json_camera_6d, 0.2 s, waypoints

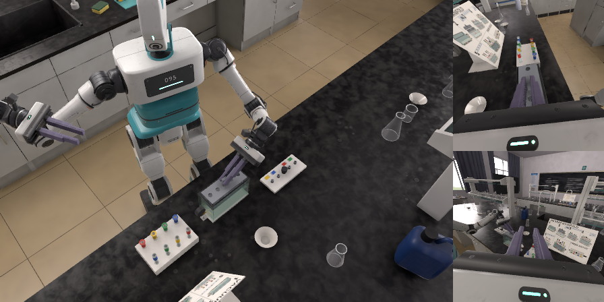R -468 -46 1177, 95 30 0, -26 81 -52, 26. L -8 111 1427, -61 78 12, -67 -59 45, 11. Base. Camera 1357, 1 -62 -79
{"right": {"position": [-0.468, -0.046, 1.177], "rotation": [0.154, -0.499, -0.853, -0.258, 0.813, -0.522], "gripper": 0.026}, "left": {"position": [-0.008, 0.111, 1.427], "rotation": [-0.418, -0.196, -0.887, -0.671, -0.591, 0.447], "gripper": 0.011}, "base": [0.000, 0.000, 0.000]}

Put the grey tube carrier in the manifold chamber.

{"right": {"position": [-0.468, -0.046, 1.177], "rotation": [0.155, -0.499, -0.853, -0.259, 0.812, -0.522], "gripper": 0.026}, "left": {"position": [-0.008, 0.142, 1.467], "rotation": [-0.417, -0.196, -0.887, -0.680, -0.580, 0.448], "gripper": 0.000}, "base": [0.000, 0.000, 0.000]}
